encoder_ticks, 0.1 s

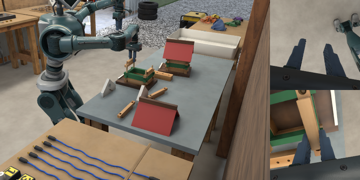R joints 92 1 -90 76 -88 91 15, 458 68 146, 0 -1 -100, -87 50 0, 17. L joints 121 77 -97 110 -75 109 6, 368 376 282, -1 0 -100, -50 -87 0, 35. Torso joints 429. Base. Camera 364 -1481 736, 7 88 -47, 100 -6 4
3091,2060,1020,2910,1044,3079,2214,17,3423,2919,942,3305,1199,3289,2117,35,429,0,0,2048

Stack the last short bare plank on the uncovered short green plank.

3087,2060,1017,2910,1041,3075,2213,0,3423,2919,942,3305,1199,3290,2117,35,429,0,0,2048
